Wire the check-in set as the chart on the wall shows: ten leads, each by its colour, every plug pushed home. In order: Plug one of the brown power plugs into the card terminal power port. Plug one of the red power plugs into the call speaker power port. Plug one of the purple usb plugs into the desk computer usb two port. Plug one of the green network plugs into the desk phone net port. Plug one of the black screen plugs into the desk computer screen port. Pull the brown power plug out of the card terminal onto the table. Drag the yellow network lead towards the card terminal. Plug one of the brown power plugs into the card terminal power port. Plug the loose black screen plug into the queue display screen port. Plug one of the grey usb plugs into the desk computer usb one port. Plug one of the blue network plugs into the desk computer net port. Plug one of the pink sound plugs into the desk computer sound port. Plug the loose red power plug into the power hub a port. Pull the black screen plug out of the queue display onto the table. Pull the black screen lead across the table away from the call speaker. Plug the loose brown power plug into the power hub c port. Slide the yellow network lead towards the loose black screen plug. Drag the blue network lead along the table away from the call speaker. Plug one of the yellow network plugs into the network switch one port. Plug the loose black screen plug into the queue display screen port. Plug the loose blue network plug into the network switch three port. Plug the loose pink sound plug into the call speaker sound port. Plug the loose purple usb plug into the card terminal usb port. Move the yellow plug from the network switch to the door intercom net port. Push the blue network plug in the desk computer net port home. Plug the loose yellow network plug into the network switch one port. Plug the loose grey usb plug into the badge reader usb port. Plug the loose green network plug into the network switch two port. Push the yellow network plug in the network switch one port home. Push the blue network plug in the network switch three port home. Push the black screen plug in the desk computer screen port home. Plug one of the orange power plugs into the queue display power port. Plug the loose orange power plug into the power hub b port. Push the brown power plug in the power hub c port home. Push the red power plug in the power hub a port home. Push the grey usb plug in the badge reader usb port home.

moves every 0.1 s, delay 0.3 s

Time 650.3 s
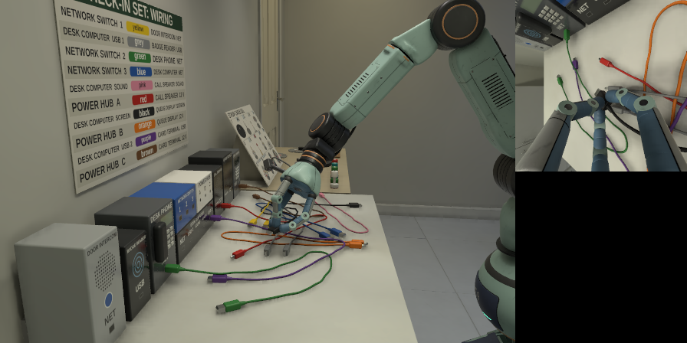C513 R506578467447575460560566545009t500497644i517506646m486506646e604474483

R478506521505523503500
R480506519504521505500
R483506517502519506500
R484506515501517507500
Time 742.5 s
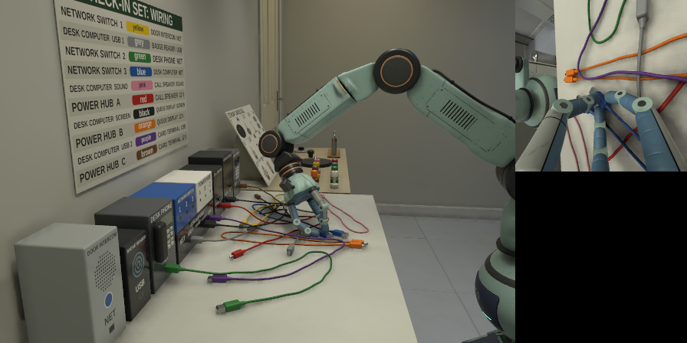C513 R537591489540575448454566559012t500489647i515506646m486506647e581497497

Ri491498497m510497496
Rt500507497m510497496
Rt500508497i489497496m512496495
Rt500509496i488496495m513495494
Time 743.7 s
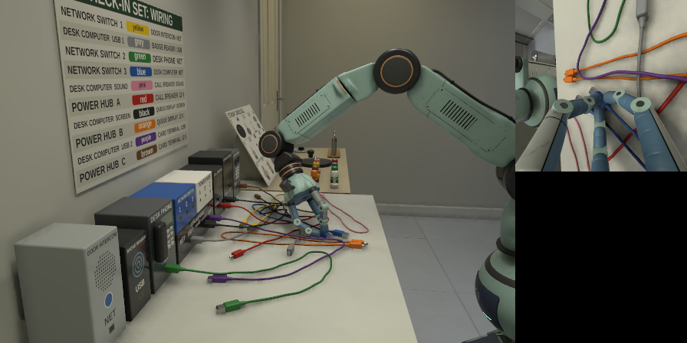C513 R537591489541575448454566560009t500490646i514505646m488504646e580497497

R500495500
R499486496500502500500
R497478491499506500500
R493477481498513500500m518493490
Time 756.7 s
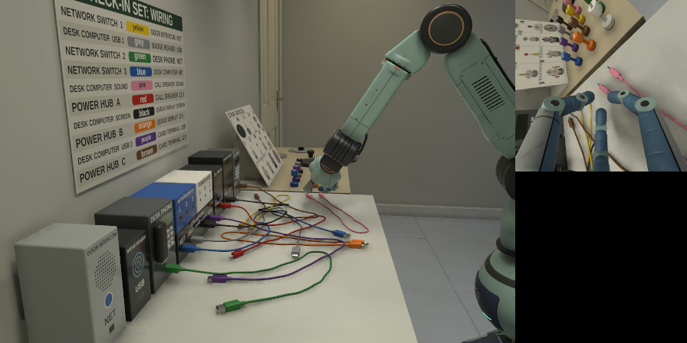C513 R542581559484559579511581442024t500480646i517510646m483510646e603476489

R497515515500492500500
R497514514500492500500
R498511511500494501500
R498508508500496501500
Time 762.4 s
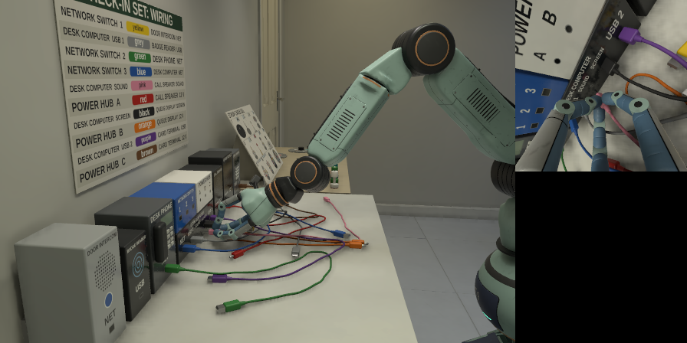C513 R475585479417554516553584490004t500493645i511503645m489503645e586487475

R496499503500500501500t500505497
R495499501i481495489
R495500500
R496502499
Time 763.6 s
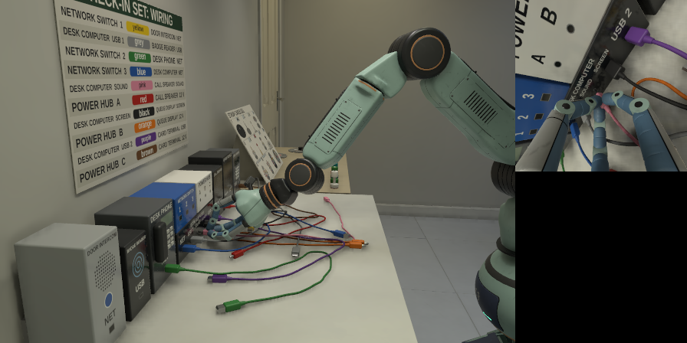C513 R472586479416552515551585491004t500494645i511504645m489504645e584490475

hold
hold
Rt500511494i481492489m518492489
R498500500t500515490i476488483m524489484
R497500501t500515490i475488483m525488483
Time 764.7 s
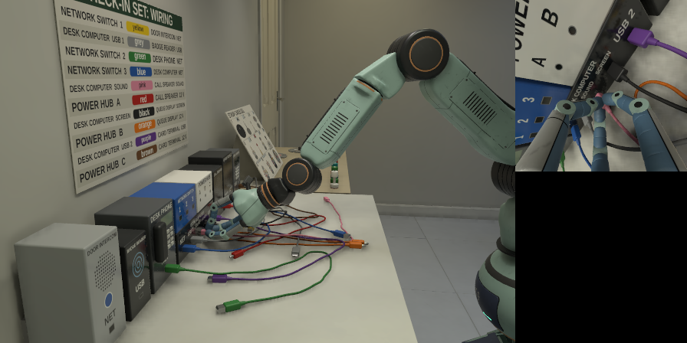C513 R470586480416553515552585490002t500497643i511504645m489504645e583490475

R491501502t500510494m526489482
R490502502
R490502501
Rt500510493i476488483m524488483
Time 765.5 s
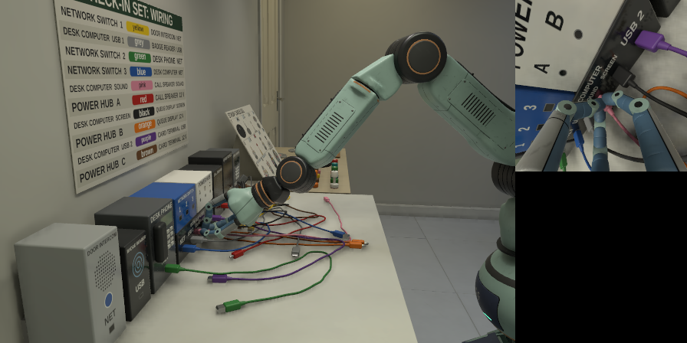C513 R468585480416553515552585490000t500499641i511503645m489504645e582492475

hold
hold
R500500500
hold
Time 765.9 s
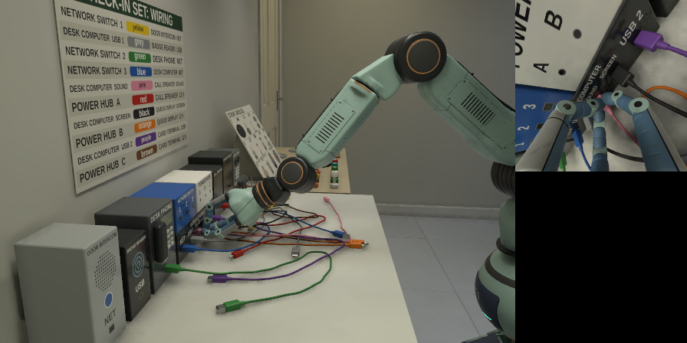C513 R468585480416552515551585491000t500498642i511503645m489503645e582491475

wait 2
R500501500t500507496i484494491m516494491
R500502500t500501499i497499499m503499499
Rt500498500i501501500m499501500
Rt500497500i503502500m497502500
Rt500490501i506505500m494505500
Rt500484503i507507501m493507501
Rt500483504i504505501m496505501
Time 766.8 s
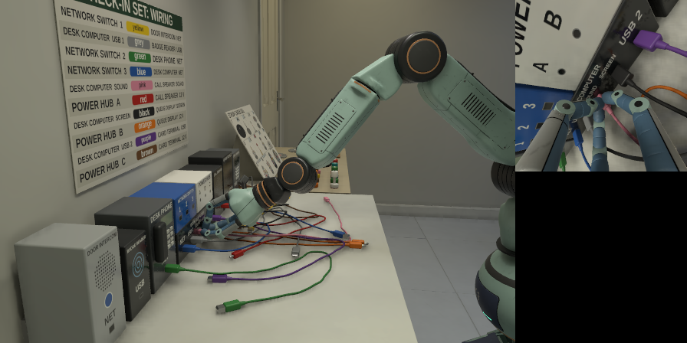C513 R468585480416552515551585491005t500496642i513503645m487504645e582491475

Rt500492503i501503501m499503501
Rm500502501
R500500499t500497502m500502501
R502500499
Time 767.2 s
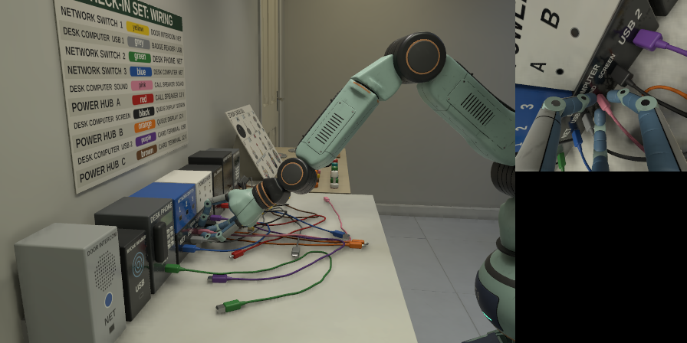C513 R468586480416553515552585491024t500481645i519509646m482509646e582491475

R504500499t500496502
R506498499
R509496499t500499500
R511493498t500501499
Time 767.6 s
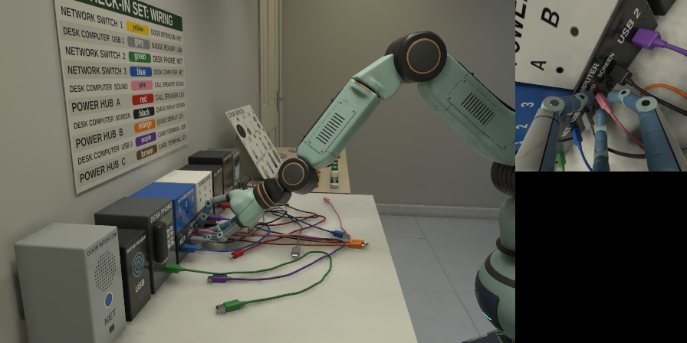C513 R469586480416552515551585490027t500479647i518510647m482511647e583491475

R513490498
R514488497501498499500t500501500m500499500
R515488497503496495500t500501500
R515490496504493491500
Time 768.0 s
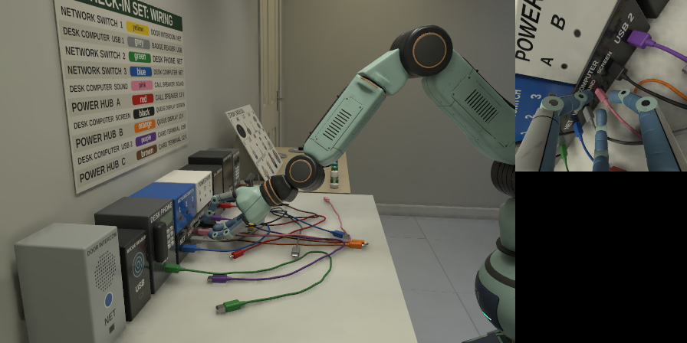C513 R474582479416552515552585491027t500479646i518510647m482511647e586487475

R515492496504488488500
R514493496503486487500
R511495495502486490500
R509497495501488493500
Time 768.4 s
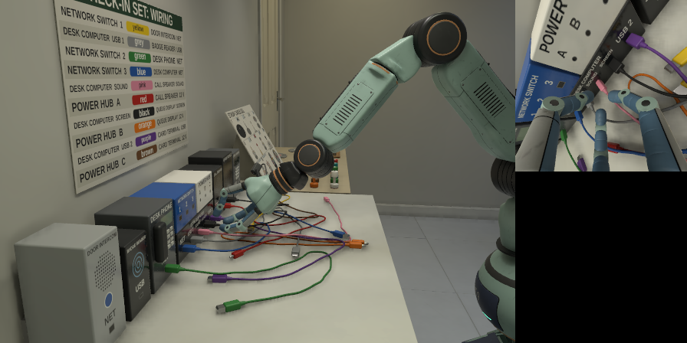C513 R481578477421561509562579502026t500479647i518510647m482510647e593481476

R506500500500494496500
R502500501500498498500
hold
hold
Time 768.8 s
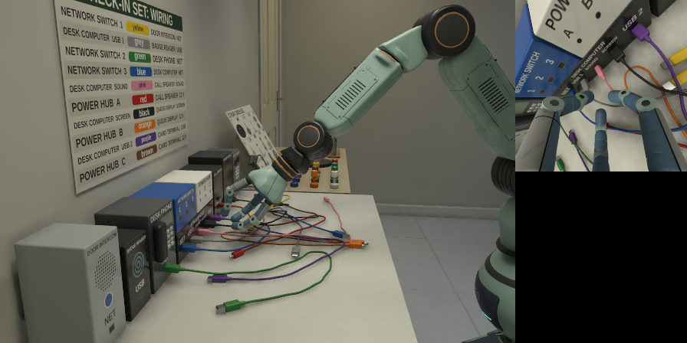C513 R485577476429570499569571514026t500479647i518510647m482510647e597478478

R502501499500497498500
R505501497501494496500
R506500497501492495500
R507500496500490494500
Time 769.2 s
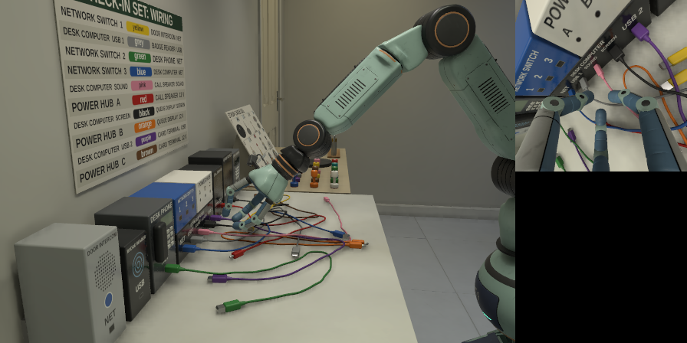C513 R485577475430571498570570515026t500479647i518510647m482510647e597478478

R508501496499487495500
R509501496497484496500
R509500495495483498500
R509500496494483499500
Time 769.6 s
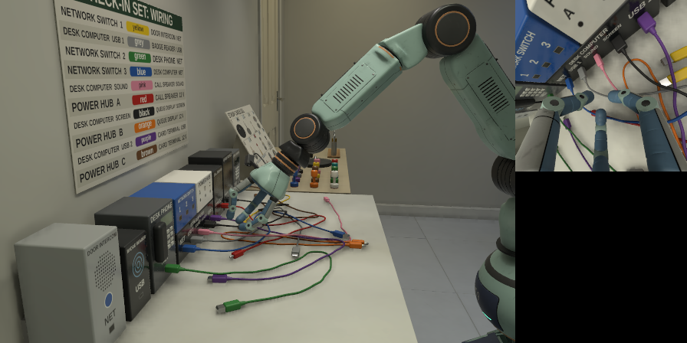C513 R489578473437577488572564527026t500479647i518510647m482510647e598478479

R509501496494483502500
R508501496493484504500
R507502497492486506500
R505502498493488507500
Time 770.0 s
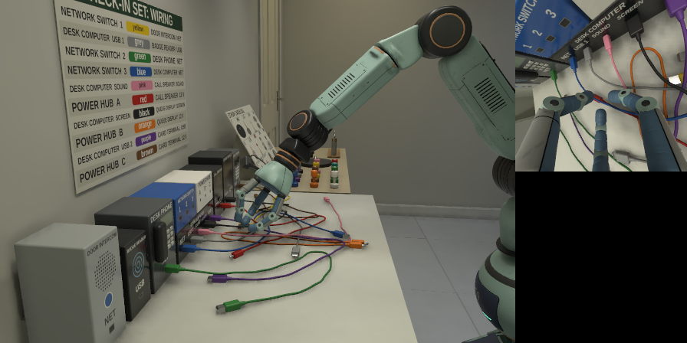C513 R493578471443575467564566539026t500479647i518510647m482510647e597479483

R504503498494491508500
R503504497494493507500
R501504497496494506500
R500505498497496504500
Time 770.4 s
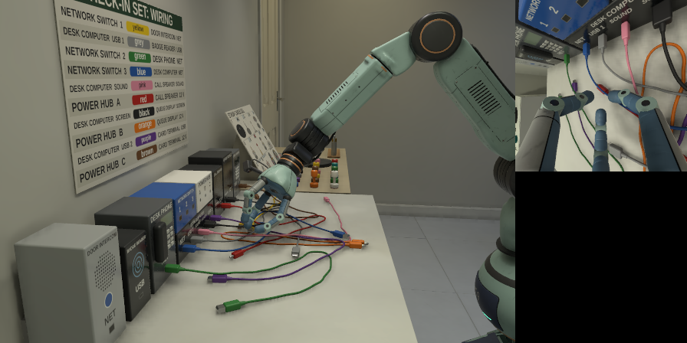C513 R495579469444565450550576543026t500479647i518510647m482510647e595481486

R500504499498498502500
hold
hold
hold
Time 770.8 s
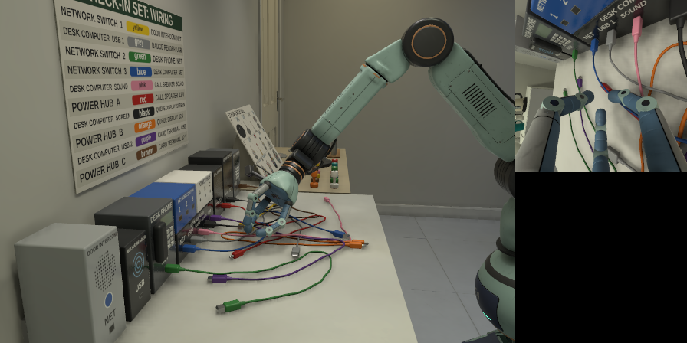C513 R496580468443559443542581542026t500479647i518510647m482510647e592483488

R501499500503500498500t500491500i508505500m492505500
R501498500506499495500
R500498499508498493500
R500498499510498492500
R500498500512498490500
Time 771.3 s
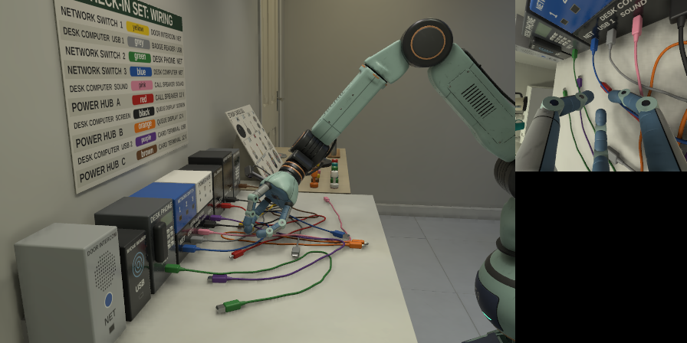C513 R496580468445562445544578544034t500475647i522512647m478512647e593482487

R500498500513498489500
R500498499513498489500
R500498499514498489500
R500498500515498488500
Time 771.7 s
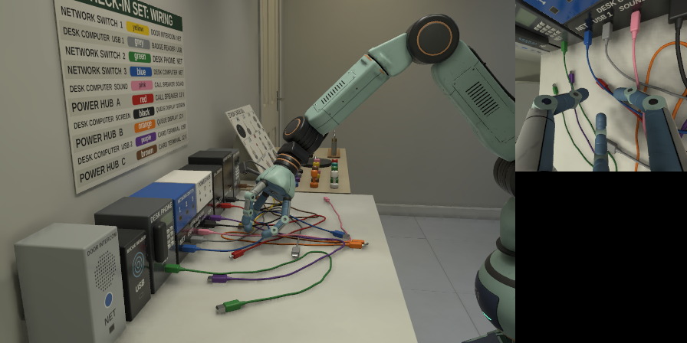C513 R496580468456577454552564557044t500470647i526515647m474515647e594481484

R500498500517497486500
R500499499519496484500
R500499499521496483500
R500499500523497482500
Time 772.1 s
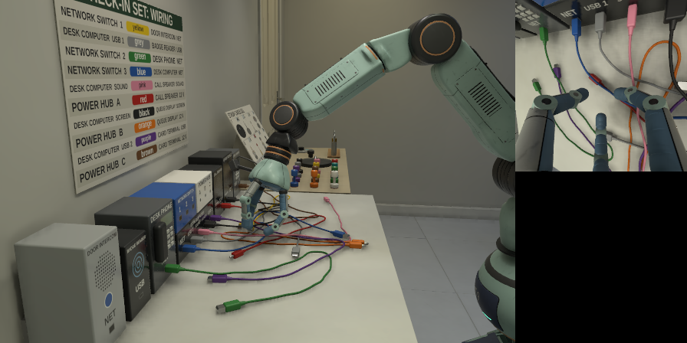C513 R497579468472591471559541570044t500470647i526515647m474515647e591483481

R500499500522497482500
R500500499520497484500
R500501498517497486500
R500501498514498488500
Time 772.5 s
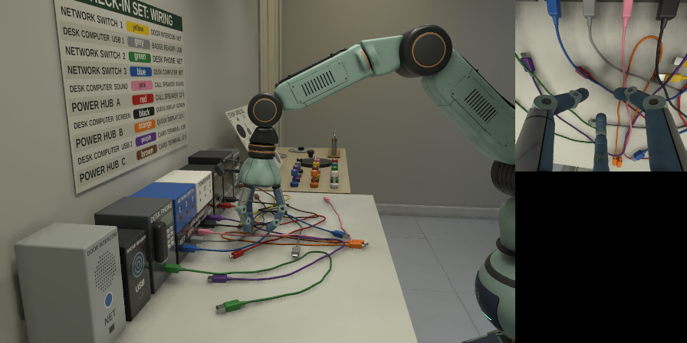C513 R497579469497600500561501580044t500470647i526515647m474515647e581493473

R500503499511498491500
R500510500506499495500
R501517500
R501516500
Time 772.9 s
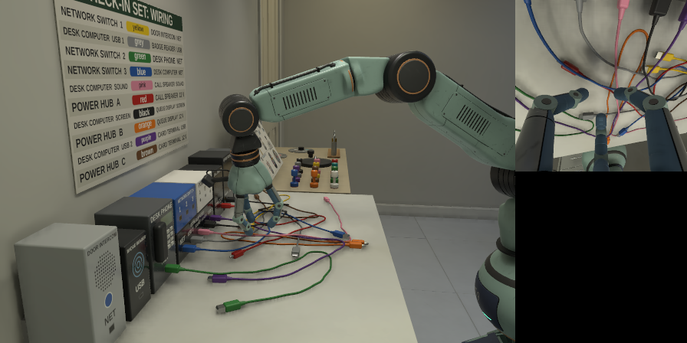C513 R498579469516596524555472578044t500470647i526515647m474515647e572505467

R500512499
R500508499
R500505500
R498502502
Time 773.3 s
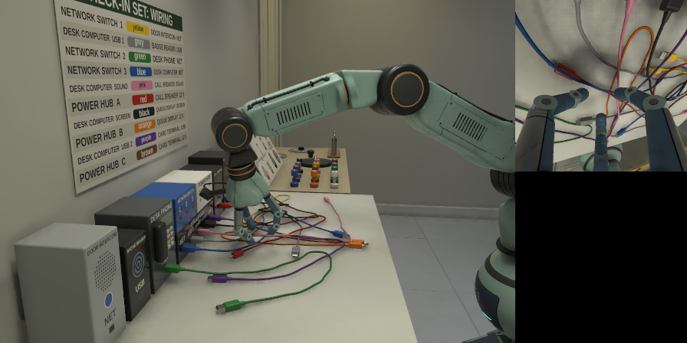C513 R498584469518595527554467578044t500470647i526515647m474515647e570508466

R496500504
R495500504
R496501504
R498503503
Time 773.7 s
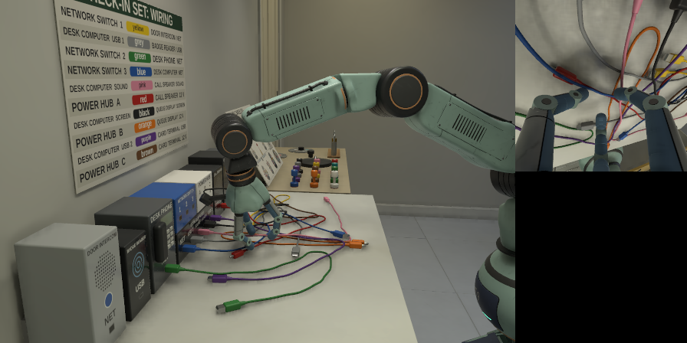C513 R497586470518595527554468578044t500470647i526515647m474515647e570509466

R500504501
R503503497
R507502495
R508501494t500499500
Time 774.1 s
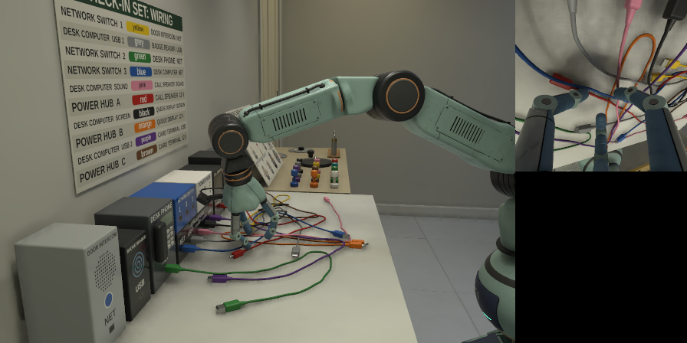C513 R496587471518595527554468578044t500470646i526515647m474515647e569511467

R508500493
R508500493
R507500494
R504496497t500499501
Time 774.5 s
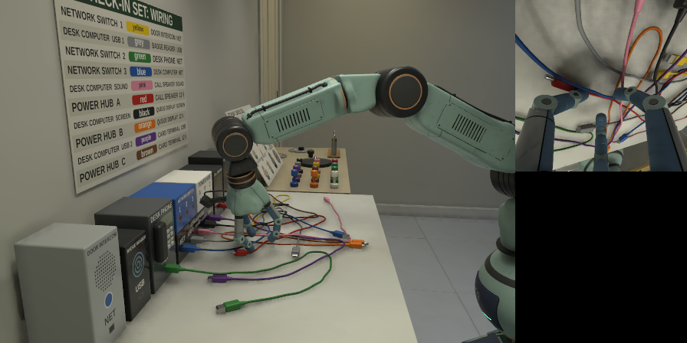C513 R499588469518595527554468578044t500471646i526515647m474515647e571507466

R500492500
R499485501
R500480500
R500485500
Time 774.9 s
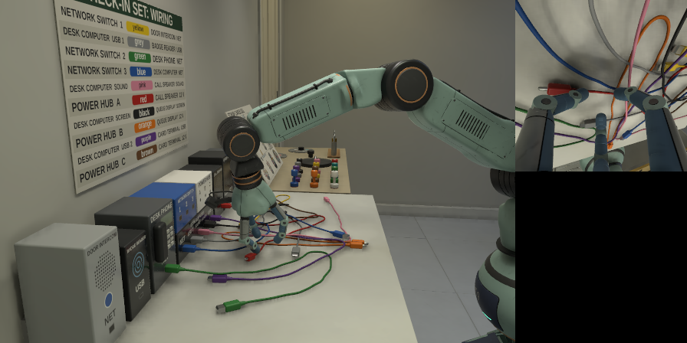C513 R501586467518595527554468578045t500470647i526515647m474515647e572505465

R500495500
hold
R500500500
hold
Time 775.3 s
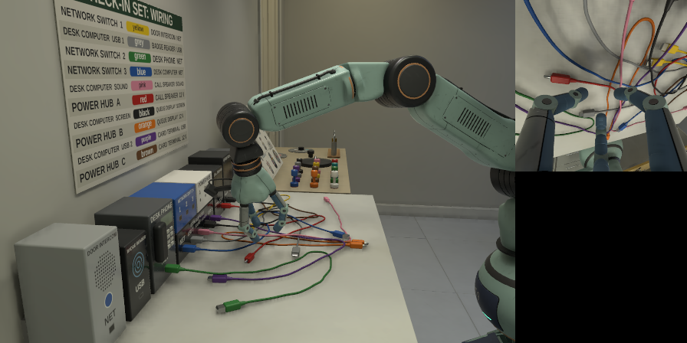C513 R501580467518595527554468578045t500469647i526515647m474515647e573503466

hold
R500499500495499503500t500506500i496498500m505497500
R499497500489498506500
R500496501485497508500t500507500i496498500m505497500
R499498500482497509500t500505500i496497500m505497500
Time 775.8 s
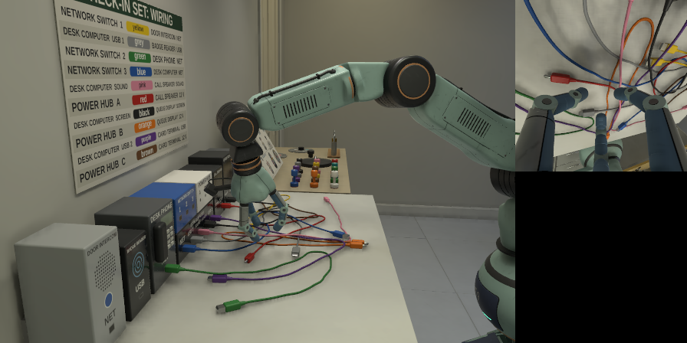C513 R501580467516596524554471579043t500471647i525515647m475515647e574502466

R499499500479496511500i496497500
R499499500476496513500t500503499i498499499m502499499
R499499501474496514500t500501500i497499500m501499500
R498499501475496513500
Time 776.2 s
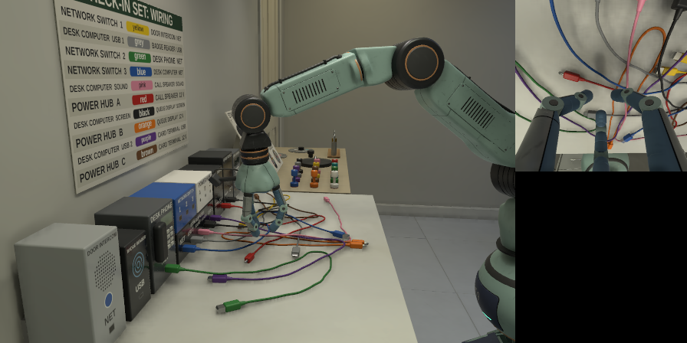C513 R500580466503600499552499586029t500478647i520511647m481511647e581492473

R498500500477496512500
R498501500478496511500
R498500501481497510500
R499501500483498509500
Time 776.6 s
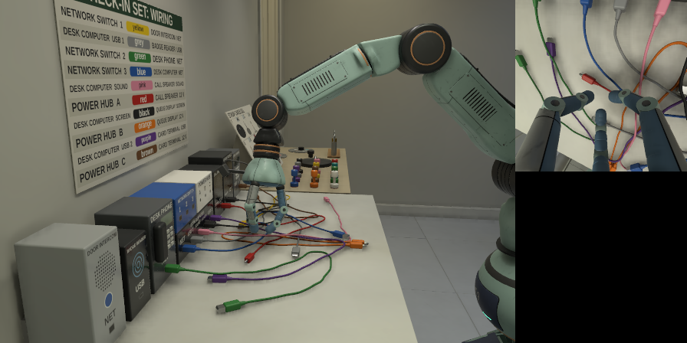C513 R499579465483590460541543580026t500479647i518511647m482510647e588486482

R499502500485498508500
R499502500487498507500
R499502499489498506500
R499502499492498504500
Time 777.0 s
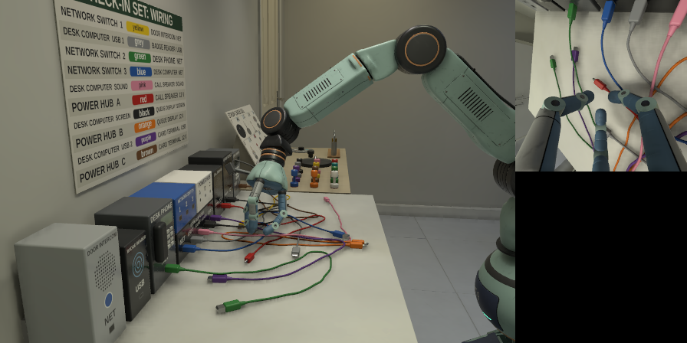C513 R498579465475577441532564570026t500479647i518510647m482510647e587487487

R499501500495499502500
R500501500498500501500
hold
R500500500
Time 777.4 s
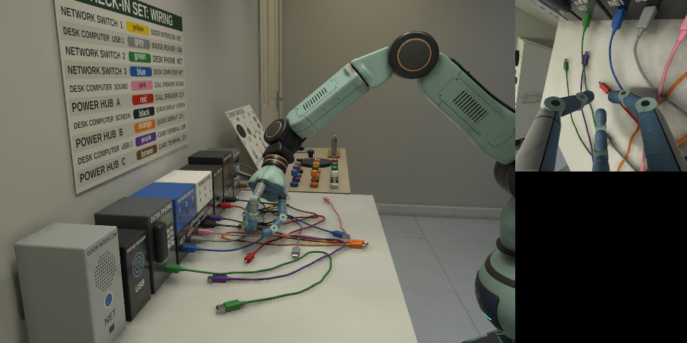C513 R497579464472567432526574562026t500479647i518510647m482510647e586489490

R499501499
R498508495
R496514490
R495517488
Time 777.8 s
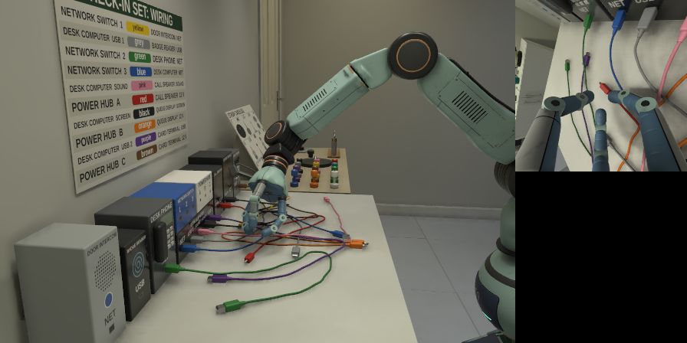C513 R497580464472567431526574562026t500479647i518510647m482510647e585490490

R496515489
R497512491
R497509493
R498506494
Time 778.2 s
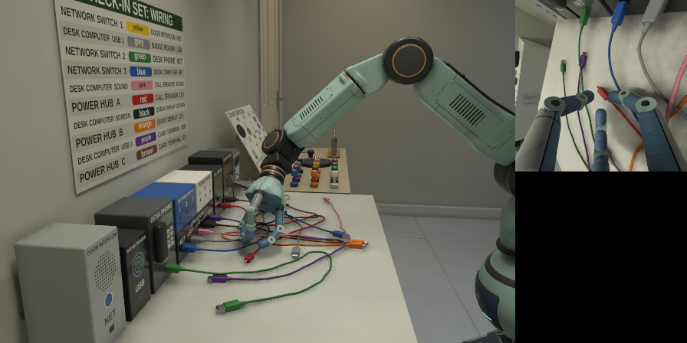C513 R496586459472567431526574562026t500479647i518510647m482510647e582493488

R498503496t500506500i496497500m505498500
R499503498
R500503500t500506500i496497500m505497500
R500503500t500506500i495497500m505497500
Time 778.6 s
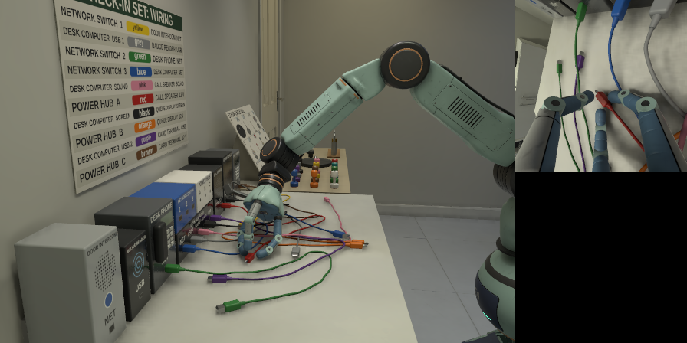C513 R494589457472567431526574562024t500481647i517510647m483510647e580495488

R500503500t500506500i495498500m505497500
R500504500t500506499i499501499m501500499
R500504500t500506499i500502499
R500504500t500504498i494499498m507499498
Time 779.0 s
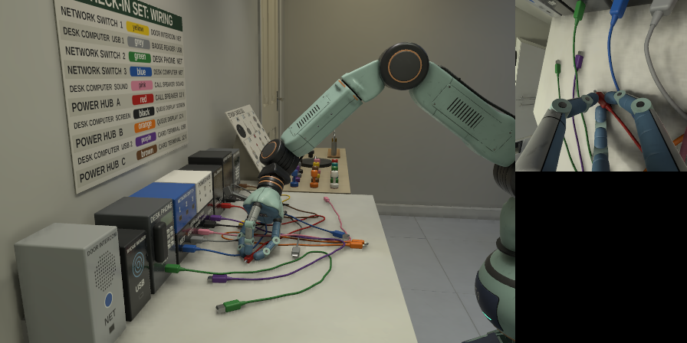C513 R494590457472567431526574562011t500489647i513506647m487506648e580495488

R500504500t500506496i490497496m511496496
hold
Rt500507496i490497496m511497495
Rt500508496i489497495m512496494
Rt500509496i488496495m513496494
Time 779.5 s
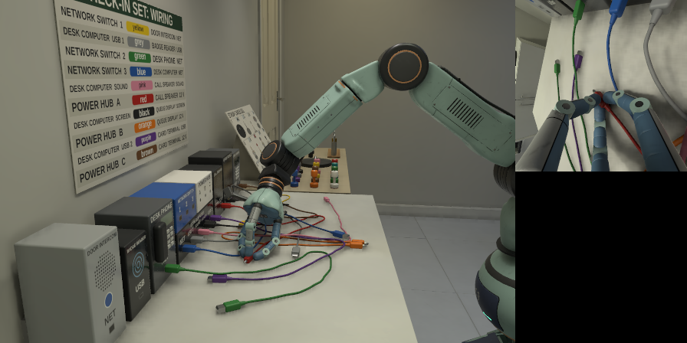C513 R494591457471567431525574562008t500491647i513504646m488504647e580495488

Rt500510495i487496494m514495493
Rt500511495i486495493m515495492
Rt500511494i485495492m516494491
Rt500512494i484494492m517494491
Rt500513493i483494490m518493490
Rt500514493i482493490m519493489
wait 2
R500500500
R500495501
R500485502
R500476505500502500500
R497475510503508499500
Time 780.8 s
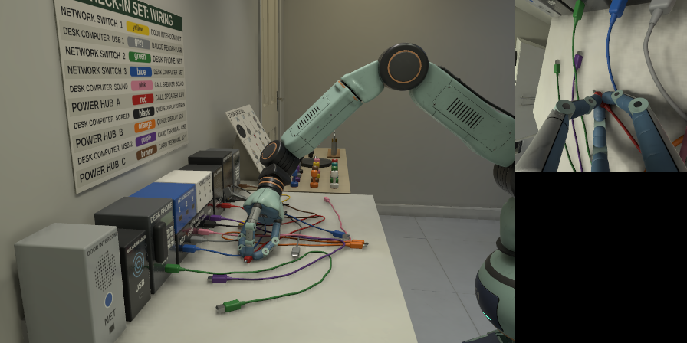C513 R494590457472567431526574562005t500494646i512504647m489504647e580495488

R494476514506515498500
R492477518507522498500
R491478521507527499500
R490481523506528500500
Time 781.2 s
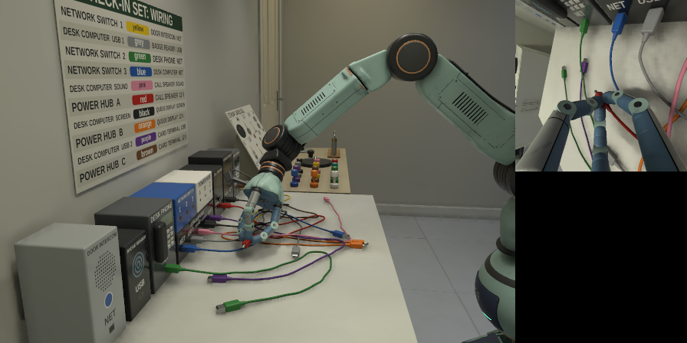C513 R492578462462571441537570561004t500495645i512504647m489504647e586488487

R491482523505529501500
R492484522503530502500
R493487520501529503500
R493491519500529505500
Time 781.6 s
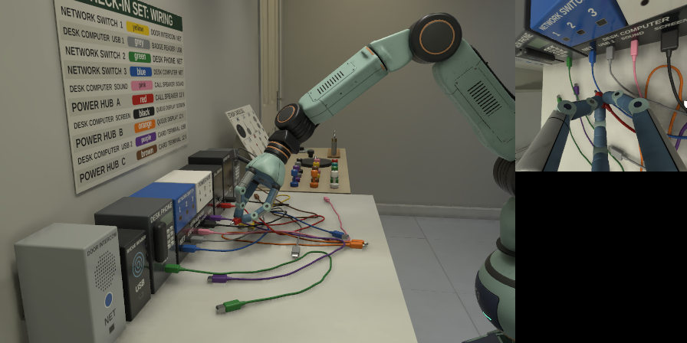C513 R488571472444574463558567547004t500495645i512504647m489505647e597479484

R494494516499527506500
R494497513498525506500
R494500509498522506500
R494503506498519507500
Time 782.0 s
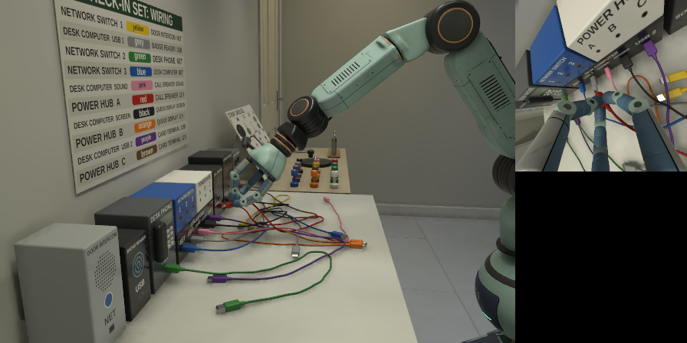C513 R485566481429570490567571519004t500495645i512504647m489505647e602475481

R493503503498516507500
R490503501497513508500
R487503502497510507500
R485504502
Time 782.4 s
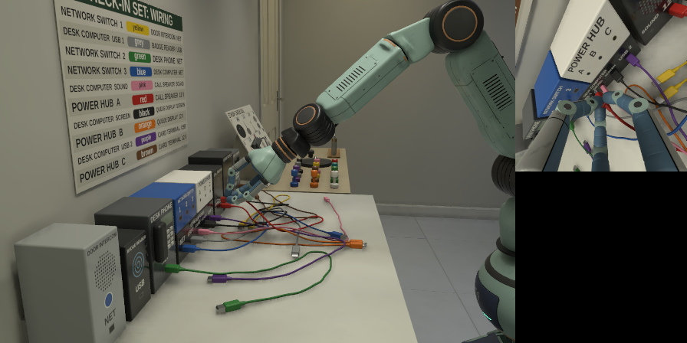C513 R482566484422562509562578497004t500495645i512504647m489505647e601476479

R486503502
R492502502
R497500501500501501500
hold
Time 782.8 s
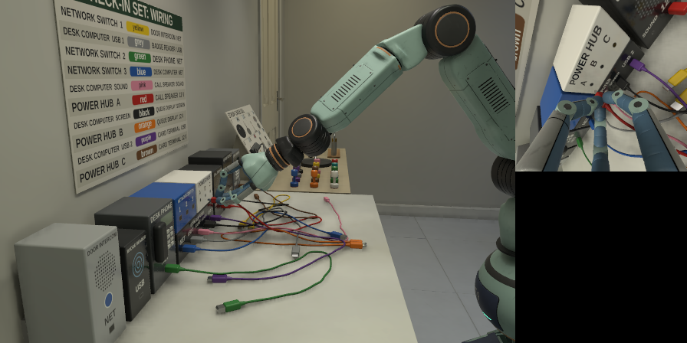C513 R476568485420558514557582490004t500495645i512504647m489505647e596479478

R500500499500500500500
hold
hold
hold
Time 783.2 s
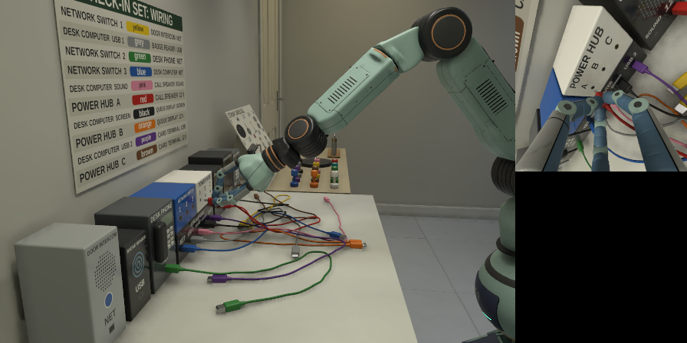C513 R475567485419557515556582489004t500495645i512504647m489505647e595480478

hold
R499499501500501499500
R498497502500502498500
R497497502
R497498501500501499500
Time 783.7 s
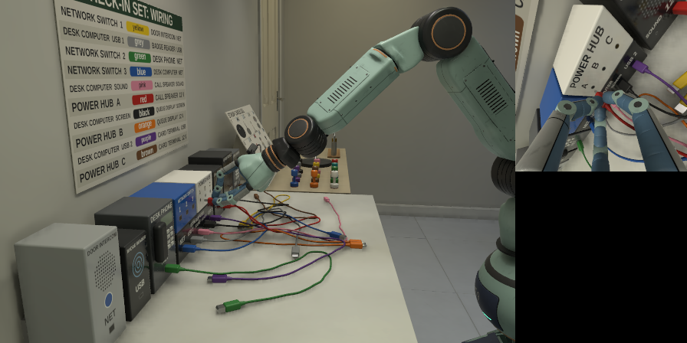C513 R475567486419557515556582489004t500495645i512504647m489505647e595480478

R497501500
R496503499
R496503499
R497502499
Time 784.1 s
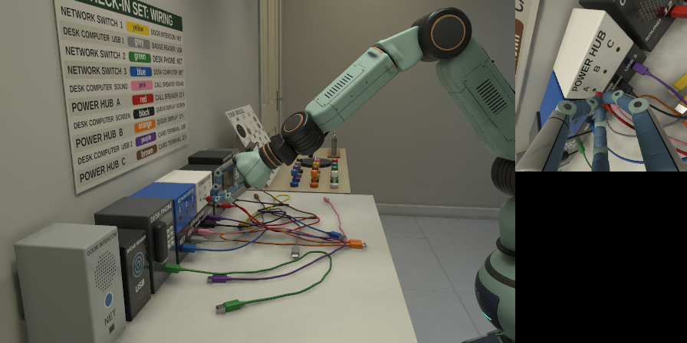C513 R474567486421559517558581488004t500495645i512504647m489505647e595480478

R497501499
R497501500
R497501500
R497500501
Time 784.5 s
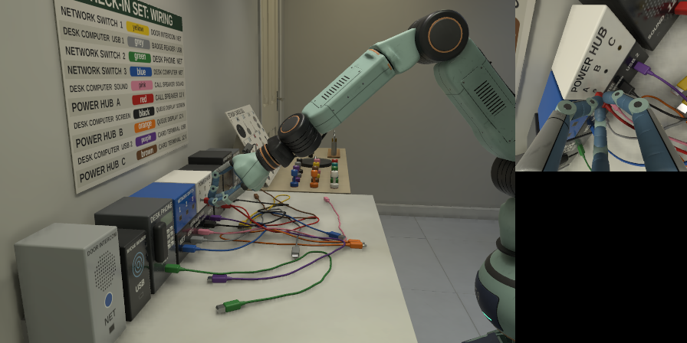C513 R473568486421559517558581488004t500495645i512504647m489505647e593481477

hold
hold
Rt500508495i481492489m518490489
hold
